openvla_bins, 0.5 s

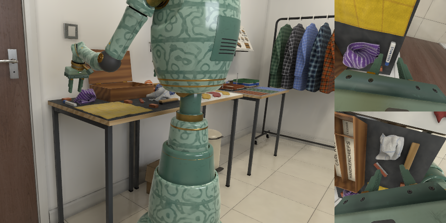R -42 -214 1553, -16 92 35, 95 24 -20, 52. L -477 -111 1345, -26 88 40, -68 13 -72, 40. Base. Camera 1094, 4 -97 -22

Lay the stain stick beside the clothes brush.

159 161 119 103 187 131 120 114 139 141 133 129 134 93 128 128 128
